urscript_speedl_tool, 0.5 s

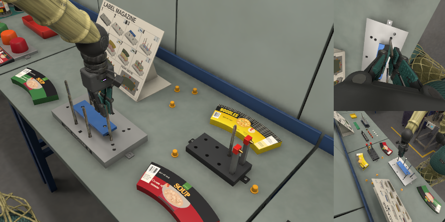R -192 606 715, 0 100 0, -72 0 -69, 9. Base. Camera 784, 0 65 76, 100 -1 0

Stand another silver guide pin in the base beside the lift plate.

speedl(in_tool([0.010, 0.002, 0.042, 0.00, 0.00, 0.00]), a=5)
rq_move(255)
set_base([0.000, 0.000, 0.000])
